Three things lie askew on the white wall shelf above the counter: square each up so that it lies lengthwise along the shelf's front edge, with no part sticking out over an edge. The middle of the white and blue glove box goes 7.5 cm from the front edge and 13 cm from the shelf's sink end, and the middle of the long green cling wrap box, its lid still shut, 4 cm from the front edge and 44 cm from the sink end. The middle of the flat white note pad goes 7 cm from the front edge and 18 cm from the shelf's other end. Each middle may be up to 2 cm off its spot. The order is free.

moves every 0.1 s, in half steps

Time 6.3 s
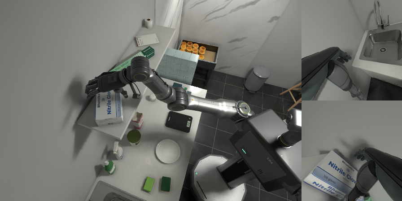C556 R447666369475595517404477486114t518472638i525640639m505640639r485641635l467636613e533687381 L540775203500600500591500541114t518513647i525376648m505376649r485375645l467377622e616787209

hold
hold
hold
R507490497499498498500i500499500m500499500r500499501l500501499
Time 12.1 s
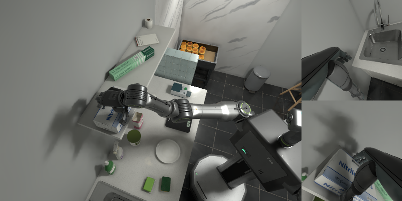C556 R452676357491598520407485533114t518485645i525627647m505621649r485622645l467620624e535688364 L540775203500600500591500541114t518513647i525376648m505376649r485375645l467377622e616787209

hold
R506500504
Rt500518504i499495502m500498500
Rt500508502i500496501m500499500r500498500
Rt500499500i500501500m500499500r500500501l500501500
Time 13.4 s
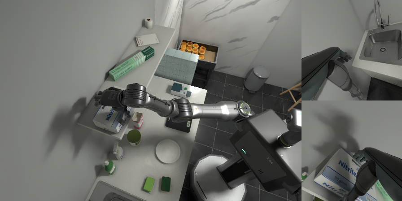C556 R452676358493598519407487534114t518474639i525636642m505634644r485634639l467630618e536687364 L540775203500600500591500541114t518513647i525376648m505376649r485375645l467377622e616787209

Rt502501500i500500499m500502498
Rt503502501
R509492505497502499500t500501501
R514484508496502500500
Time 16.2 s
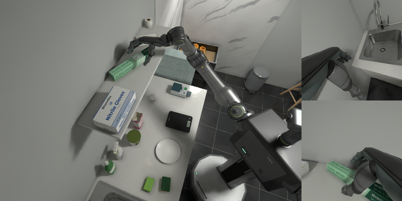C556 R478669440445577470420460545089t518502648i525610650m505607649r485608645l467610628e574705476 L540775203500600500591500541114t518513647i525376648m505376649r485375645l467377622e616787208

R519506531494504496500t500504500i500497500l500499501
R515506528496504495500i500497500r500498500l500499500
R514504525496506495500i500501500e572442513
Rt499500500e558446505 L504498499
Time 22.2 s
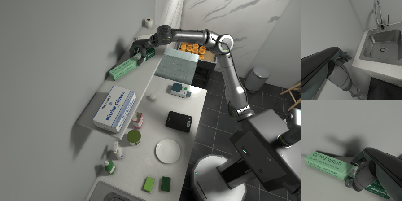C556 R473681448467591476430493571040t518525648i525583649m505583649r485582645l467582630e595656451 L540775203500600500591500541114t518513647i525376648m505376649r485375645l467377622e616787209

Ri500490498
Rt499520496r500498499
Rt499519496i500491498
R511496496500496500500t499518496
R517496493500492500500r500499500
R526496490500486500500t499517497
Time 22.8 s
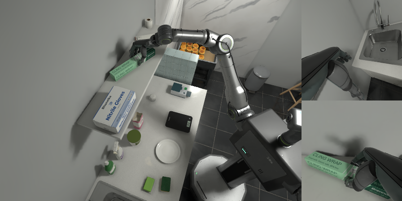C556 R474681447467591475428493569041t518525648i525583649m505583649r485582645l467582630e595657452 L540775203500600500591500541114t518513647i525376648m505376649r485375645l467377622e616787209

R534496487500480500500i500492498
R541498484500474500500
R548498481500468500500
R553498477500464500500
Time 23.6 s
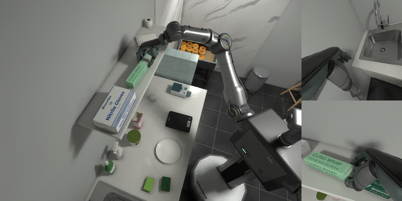C556 R488681441477591466409492541041t518525648i525583649m505583649r485583645l467582630e601669469 L540775203500600500591500541114t518513647i525376648m505376649r485375645l467377622e616787208

R535498484499478498500
R526498490498484501500
R519498493
R513498495
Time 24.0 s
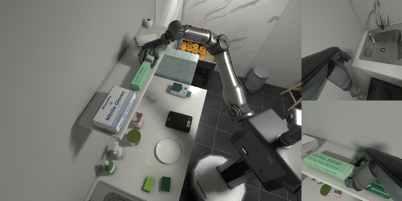C556 R491681439480591464406492533041t518525648i525583649m505583649r485583645l467582630e601674473 L540775203500600500591500541114t518513647i525376648m505376649r485375645l467377622e616787208

R510498498499498498500
hold
hold
hold
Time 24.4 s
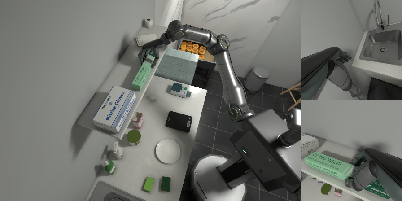C556 R492681439481591463406493532041t518525648i525583649m505583649r485583645l467582630e601674473 L540775203500600500591500541114t518513647i525376648m505376649r485375645l467377622e616787208

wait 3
R506498500
hold
hold
Rt499511498i500495499m500497499
Rt500503500i500499500m500499500r500499500
Rt500499500i500501500m500501500r500501500l500501500
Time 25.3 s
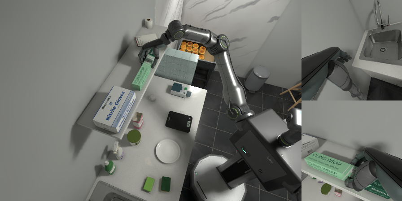C556 R491681439481591463406493532043t518523648i525584649m505583649r485582645l467582630e601674473 L540775203500600500591500541114t518513647i525376648m505376649r485375645l467377622e616787209

hold
Ri500501500m500501500r500502500l500502500
Rt500500499i500501500m500501500r500502500l500502500
Rt500497500i500504500m500504500r500504500l500504500
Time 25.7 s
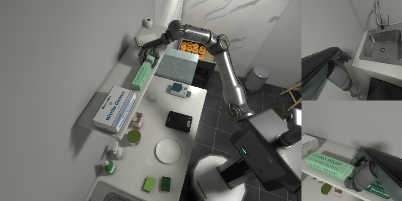C556 R492681439481591463406493532046t518522648i525586649m505585649r485585645l467584630e601674473 L540775203500600500591500541114t518513647i525376648m505376649r485375645l467377622e616787209

R506500500t500494500i500507500m500508500r500509500l500510500
Rt500492500i500510500m500510500r500511500l500512500
Rt500491500i500511500m500511500r500512500l501512500
Rt500491500i500510500m500510500r500510500l500512500
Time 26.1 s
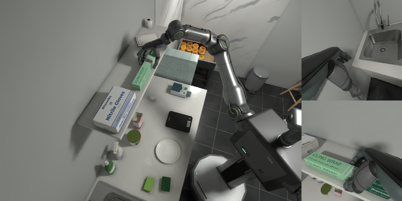C556 R492681439481591463406493532064t518514648i525596649m505596649r485596645l468597630e600675473 L540775203500600500591500541114t518513647i525376648m505376649r485375645l467377622e616787209

Rt500495500m500507500
Rr500503500l499504499
hold
R506494498501498502500l500501500
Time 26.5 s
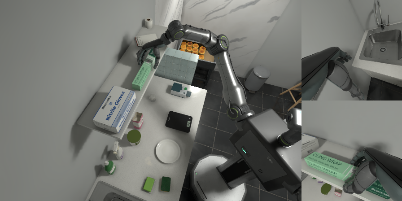C556 R492681439481591463406493532075t518509648i525602649m505602649r485603645l467605630e600675473 L540775203500600500591500541114t518513647i525376648m505376649r485375645l467377622e616787209

R504482499501496504500
R504464500500494506500
R507442502499492509500
R512424504501494513500
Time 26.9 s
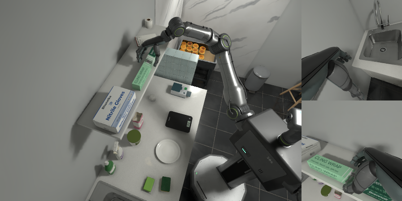C556 R491675439479590462405490529076t518509648i525602649m505602649r485603645l467606630e602671471 L540775203500600500591500541114t518513647i525376648m505376649r485375645l467377622e616787209

R522402506501498514500l500501500
R530390516501504514500
R536384531503514512500l500499500
R534398549503522507500t500497500i500503500m500503500r500503500l500502499
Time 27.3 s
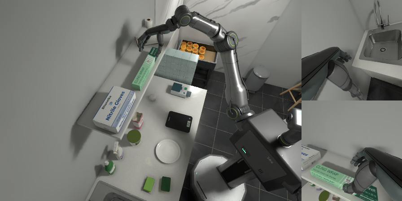C556 R495658443472589464407483532076t518509648i525602649m505602649r485603645l468603631e607662465 L540775203500600500591500541114t518513647i525376648m505376649r485375645l467377622e616787209

R521430576504532500500t500494500i500506500m500506500r500506500l499506498
R508466598506538493500t500498500i500502500m500502500r500502500l499505498
R496498615506542489500t500497500i500503500m500503500r500504500l499507498
R492520621508542486500t500498500i500503500m500502500
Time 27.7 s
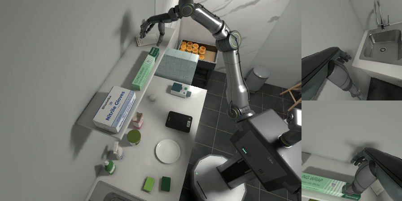C556 R496652459468591473415485550085t518504648i525607650m505607649r485608645l468607630e607657459 L540775203500600500591500541114t518513647i525376648m505376649r485375645l467377622e616787209

R492534621508542486500t500494500i500506500m500506500r500506500l499508497
R494542621508542486500t500498500i500502500m500502500r500502500l499504499
R494548616508542488500t500496500i500503500m500504500r500504500l500505498
R493556614508542488500t500494500i500506500m500506500r500506500l500506497
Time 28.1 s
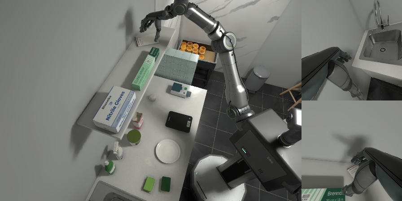C556 R494659479470594483427489568095t518499648i525612650m505612649r485613645l467614627e601659458 L540775203500600500591500541114t518513647i525376648m505376649r485375645l467377622e616787209

R489564609510542487500t500491500i500509500m500509500r500509500l500507496
R486572602510542487500t500490499m500510500r500509500l499508496
R483572588510540487500t500490497i500509497m500511498r500510498l499509495
R485568570509534490500t500491496i500509496m500510497r500509497l500507496
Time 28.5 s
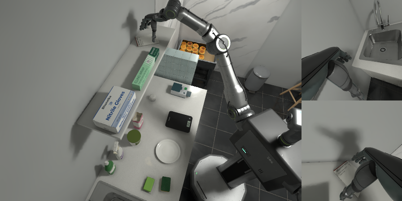C556 R491671496474596494444490582114t518487647i525623648m505625648r485626644l467621623e594663459 L540775203500600500591500541114t518513647i525376648m505376649r485375645l467377622e616787209

R488556552508528493500l500504497
R493544537507522495500l500503498
R497528525t500499500
R501518514504508499500
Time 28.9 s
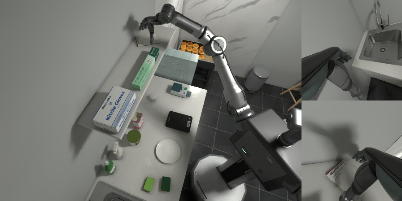C556 R488678503477597499454489588114t517482644i525629646m504630646r485630642l468620624e590665458 L540775203500600500591500541114t518513647i525376648m505376649r485375645l467377622e616787208

R503508507502504499500l499504498
hold
R506500498l499503498
Rl499504497
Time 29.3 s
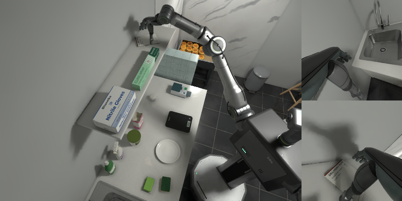C556 R488679504477597500455489588114t518482645i525629646m504630646r485630642l468624622e589665458 L540775203500600500591500541114t518513647i525376648m505376649r485375645l467377622e616787208

hold
Rl499503498
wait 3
R505498496
hold
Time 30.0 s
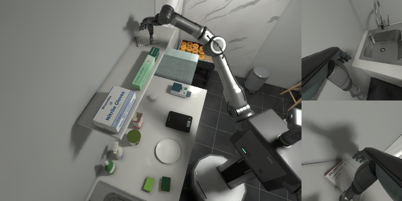C556 R488679504477597500455489588114t518482645i525629646m504630646r485630642l466627619e589665458 L540775203500600500591500541114t518513647i525376648m505376649r485375645l467377622e616787208

hold
hold
hold
R508500499500502500500
R511504500497504497500
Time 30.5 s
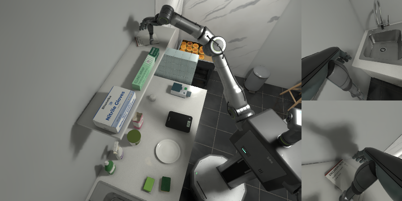C556 R488679503477597500455489589114t518482645i525629646m504630646r485630642l466627619e589665458 L540775203500600500591500541114t518513647i525376648m505376649r485375645l467377622e616787208

R513508501496504495500
R513510501495504493500
R513510501496504495500
R513510501496506495500
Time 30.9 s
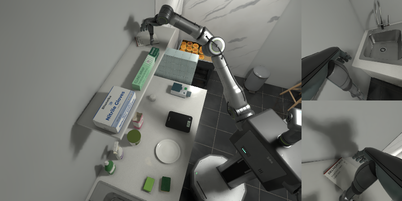C556 R489681504480598498457493590114t518482645i525629646m504630646r485630642l466627619e588665457 L540775203500600500591500541114t518513647i525376648m505376649r485375645l467377622e616787208

R514510503496506495500
R514510503495506493500
R513510501495504493500
R513510499496504495500
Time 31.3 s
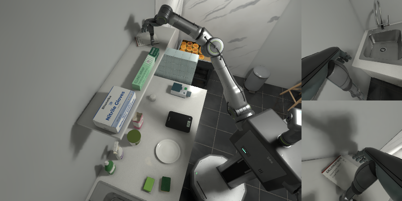C556 R491683505483598496460497591114t518482645i525629646m504630646r485630642l466627619e586666456 L540775203500600500591500541114t518513647i525376648m505376649r485375645l467377622e616787208

R510510498
R510512498
R508512499
R508514499
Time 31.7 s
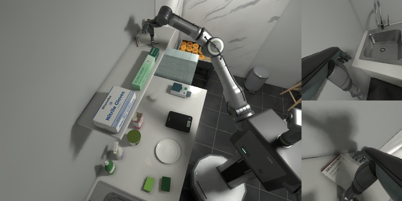C556 R491685505484599495461498592114t518482645i525629646m504630646r485630642l466627619e587666457 L540775203500600500591500541114t518513647i525376648m505376649r485375645l467377622e616787208

R506512498
R506498498t500504502i500499501m500497502r500498501l500497502
Rt500507503i500495503m500493503r500494503l500494504
Rt500510503i500492504m500489503r500491502l500493505
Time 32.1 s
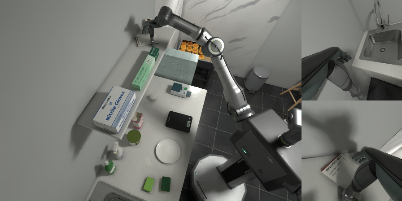C556 R491685505484599496461498592114t518486647i525626647m505628648r485626644l466623622e587667458 L540775203500600500591500541114t518513647i525376648m505376649r485375645l467377622e616787209

Rt500511502i500490503m500487502r500490501l500492505
Rt500510501i500489501m500488501r500490500l501493504
Rt500505501i500490500m500490501r500490500l501493503
Rt500503500m500490500r500489500l500493503
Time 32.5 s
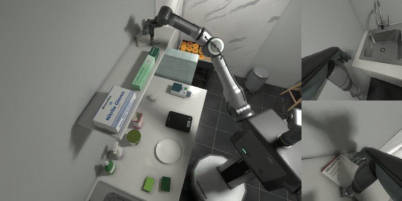C556 R491685505484599496461497592104t518494648i525614649m505618649r485612644l468612628e587667458 L540775203500600500591500541114t518513647i525376648m505376649r485375645l467377622e616787209

Rt500501500i500504500m500488500r500489500l500493503
Rt500501500m500487500r500494500l499494502
R507504495497500499500m500487501r500501500l500495501
Rt499508502i500495501m500500501l500504499
R507504495t499513502i500492501
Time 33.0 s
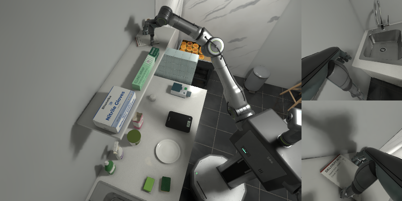C556 R491685505484599496461497592104t518493648i525618649m505611649r485609644l467605630e587666458 L540775203500600500591500541114t518513647i525376648m505376649r485375645l467377622e616787209

Rt500516502i500492501m500499500r500499500
Rt500513501m500496500r500497500
Rm500495500
R504504500t499508501i500496500
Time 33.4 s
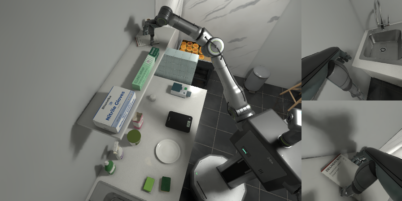C556 R492685505484599496461498592100t518495648i525614650m505613649r485609644l467610629e587666457 L540775203500600500591500541114t518513647i525376648m505376649r485375645l467377622e616787209

R506504500497496499500t499507501i500497500m500497500r500498501
R510502498497492499500
R513502499497486499500
R517502500498480501500
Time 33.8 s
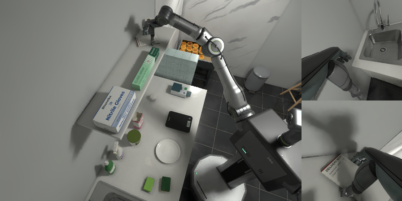C556 R492685505485599495458498591101t518495648i525614649m505613648r485609645l467610629e588667459 L540775203500600500591500541114t518513647i525376648m505376649r485375645l467377622e616787209

R522502500498474501500
R525502499498470501500m500497501r500499500
R530502499499464498500
R532502498499460498500
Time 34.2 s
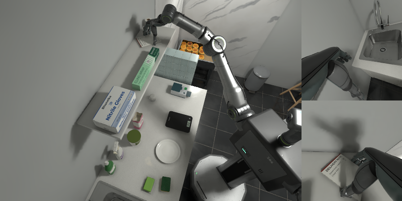C556 R495685505485599493444497583101t518495648i525614649m505613649r485609645l467610629e593670466 L540775203500600500591500541114t518513647i525376648m505376649r485375645l467377622e616787209

R533502498497456499500
R533502498497456499500
R532504498497454499500
R532504498499454498500
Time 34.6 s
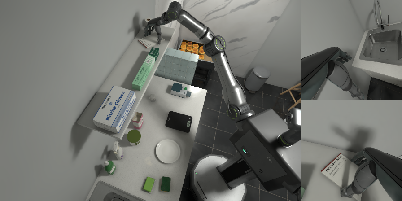C556 R499685505488599490425498566101t518495648i525614649m505613649r485609645l467610629e596677473 L540775203500600500591500541114t518513647i525376648m505376649r485375645l467377622e616787208

R533504496499454498500
R533504496499456498500
R533504496499456498500
R531504497499458498500
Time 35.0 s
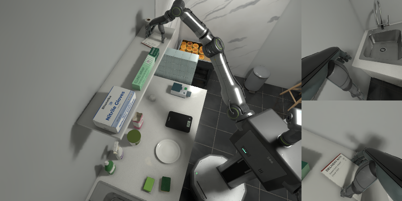C556 R503685505491599487411497546101t518495648i525614649m505613649r485609645l467610629e596683477 L540775203500600500591500541114t518513647i525376648m505376649r485375645l467377622e616787208

R529504497497462499500
R526504496497466499500
R525504497499472498500
R520504496499478498500
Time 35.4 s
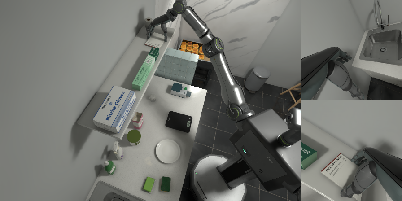C556 R507685505493599485404497527101t518495648i525614649m505613649r485609645l467610629e596683477 L540775203500600500591500541114t518513647i525376648m505376649r485375645l467377622e616787208

R516504496499484498500
R514504497499490496500
R511504496499494496500
hold
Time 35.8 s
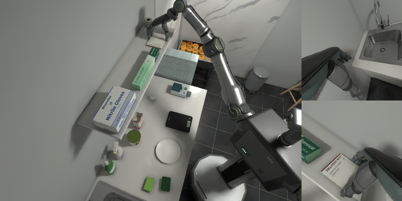C556 R508685505494599485402498520101t518495648i525615649m505614649r485610645l467610629e596681476 L540775203500600500591500541114t518513647i525376648m505376649r485375645l467377622e616787208

R509504494499498498500t498507501i500496501r501499500
hold
hold
hold
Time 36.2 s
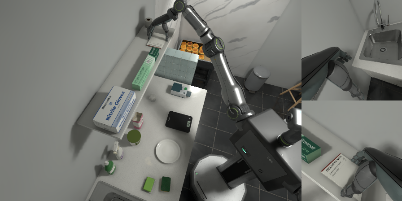C556 R508685505494599485402497520101t518495648i525614649m505614649r485610645l467610629e596681476 L540775203500600500591500541114t518513647i525376648m505376649r485375645l467377622e616787208

R506498498500500500500
hold
hold
hold
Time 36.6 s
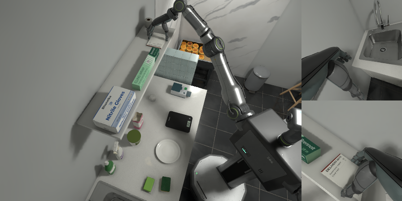C556 R508685505494599485402497520100t517495648i525614650m505613649r485610645l467610629e596681475 L540775203500600500591500541114t518513647i525376648m505376649r485375645l467377622e616787208

hold
Rt500504501i500499500m500498500r500499500
Rt500501500i500499500m500499500r500499500
Rt500499500i500501500m500501500r500501500
Rl500501500
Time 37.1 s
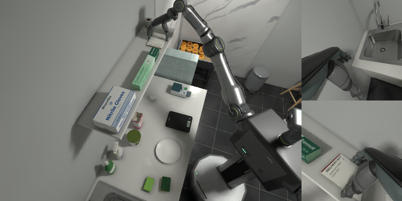C556 R508685505494599485402497520103t517494648i525615649m505614649r485610645l467610629e596681475 L540775203500600500591500541114t518513647i525376648m505376649r485375645l467377622e616787208

Rt500499500i500502500m500501500r500502500l500502499
Rt500499500m500502500r500502500
Rt500496500i500503500m500505500r500505500l500505498
Rt500493499i500508499m500509500r500511500l500508497
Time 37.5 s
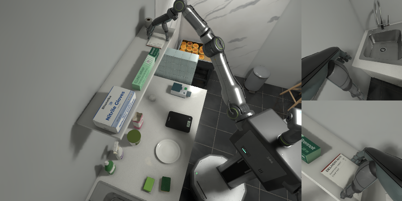C556 R508685505494599485402498520110t517490648i525618649m505618649r485615645l468612628e596681475 L540775203500600500591500541114t518513647i525376648m505376649r485375645l467377622e616787208

Rt501493498i500509498m500510499r500515499l499512494
Rl499510495
Rl499506497
Rl499504498
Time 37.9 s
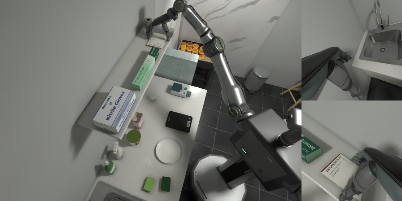C556 R508685505495599485402498520114t518485646i525622649m505626648r485628644l467622623e596681475 L540775203500600500591500541114t518513647i525376648m505376649r485375645l467377622e616787208

Rl499504498
Ri500505498
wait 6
R509494494
R513484490501500502500
R525472486
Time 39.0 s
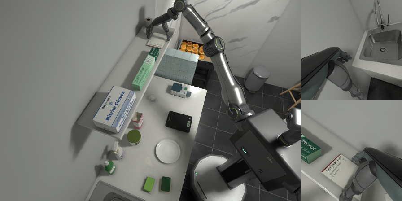C556 R508684504494599485402497520114t518485646i525622649m505626648r485628644l467624622e596680475 L540775203500600500591500541114t518513647i525376648m505376649r485375645l467377622e616787208

R540458482501500504500
R560448477501500502500
R577444472500500500500
R586444468
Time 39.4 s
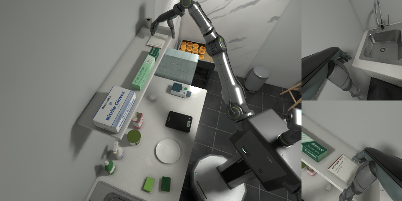C556 R517675501493599486402496520114t518485646i525622649m505626648r485628644l467624622e600680477 L540775203500600500591500541114t518513647i525376648m505376649r485375645l467377622e616787208

R586450468499498496500l500501499
R581458471
R570466475l500502499
R557474480499500496500l499504497
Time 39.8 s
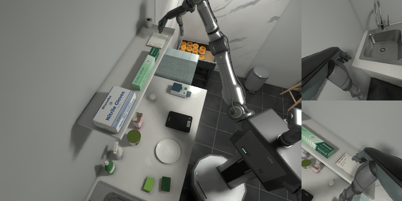C556 R529668497494599485402497519114t518485646i525622649m505626648r485628644l467623622e605681479 L540775203500600500591500541114t518513647i525376648m505376649r485375645l467377622e616787208

R541482484l499504498
R528490489
hold
Rl500499500
